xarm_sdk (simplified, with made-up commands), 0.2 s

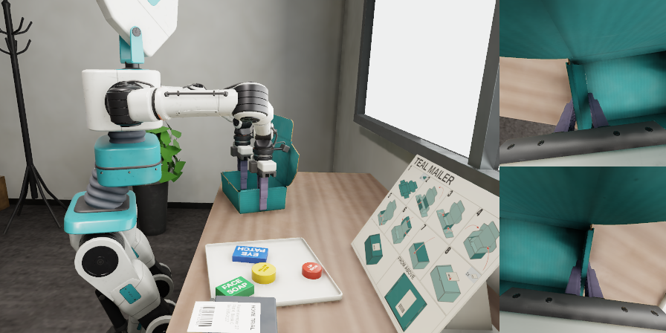R 463 -117 802, 0 0 -100, 0 -100 0, 8. L 465 120 804, 0 -1 -100, -1 -100 1, 27. Base. Camera 57 -1207 1249, 30 92 -26, 95 -31 1
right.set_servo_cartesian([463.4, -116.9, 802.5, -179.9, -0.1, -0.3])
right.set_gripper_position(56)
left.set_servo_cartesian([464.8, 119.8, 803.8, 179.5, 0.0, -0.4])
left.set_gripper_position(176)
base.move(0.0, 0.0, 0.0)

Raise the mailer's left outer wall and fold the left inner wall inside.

right.set_servo_cartesian([463.6, -119.5, 802.8, -180.1, 0.0, -0.2])
right.set_gripper_position(0)
left.set_servo_cartesian([465.3, 125.1, 802.9, 179.9, 0.2, -0.4])
left.set_gripper_position(111)
base.move(0.0, -0.1, 0.0)
